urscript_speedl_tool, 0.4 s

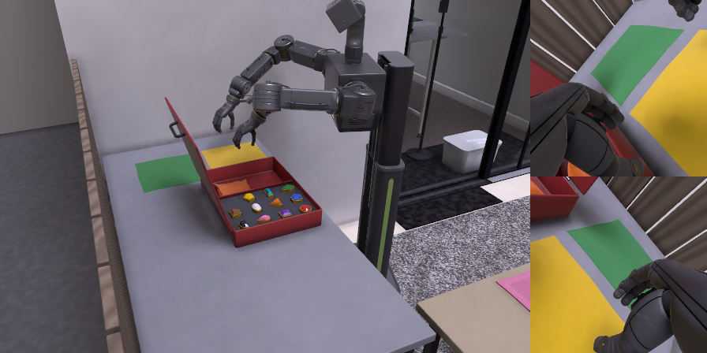R -189 825 1830, 0 100 -1, -81 -1 -59, 46, tips 12 10 104, 17 69 105, 3 69 105, -11 69 102, -24 71 91. L -95 819 1664, 0 100 0, 99 0 16, 46, tips 13 -10 105, 17 -69 106, 3 -68 105, -11 -69 103, -23 -71 91. Base. Camera 951, -1 51 86, 100 2 0

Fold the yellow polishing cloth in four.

speedl(in_tool([-0.073, -0.053, 0.081, 0.01, -0.02, 0.34]), a=5) # right
rq_move(109) # right
set_thumb([0.000, 0.000, 0.000]) # right
set_index([0.000, 0.000, 0.000]) # right
set_middle([0.000, 0.000, 0.000]) # right
set_ring([0.000, 0.000, 0.000]) # right
set_little([0.000, 0.000, 0.000]) # right
speedl(in_tool([0.035, -0.004, 0.079, 0.00, 0.00, -0.29]), a=5) # left
rq_move(110) # left
set_thumb([0.000, 0.000, 0.000]) # left
set_index([0.000, 0.000, 0.000]) # left
set_middle([0.000, 0.000, 0.000]) # left
set_ring([0.000, 0.000, 0.000]) # left
set_little([0.000, 0.000, 0.000]) # left
set_base([0.000, 0.000, 0.000])
